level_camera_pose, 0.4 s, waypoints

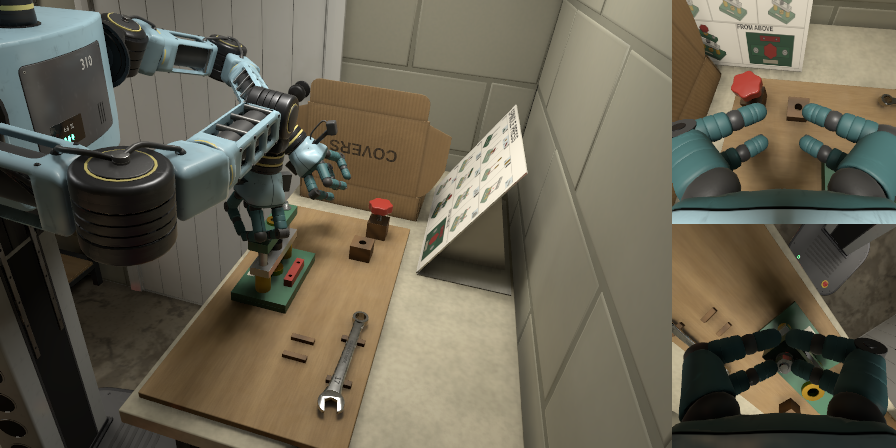R -109 451 661, -14 99 -10, -58 1 82, 3, tips 19 -10 106, 19 9 105, -19 15 108, -19 -14 108. L 50 450 861, 75 64 -14, -19 0 -98, 30, tips 19 23 109, 19 -23 109, -19 -24 109, -19 24 109. Base. Camera 1443, 4 52 85, 100 -7 0
R473613415486599490442501582003t500500500i500500500m500500500r500500500 L512613465575564486481500402030t500500500i500500500m500500500r500500500 B500500500

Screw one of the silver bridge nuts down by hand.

R472613416484598493460500591002t500500501m500495496r500505497 L512613465575564486481500402029t500499500
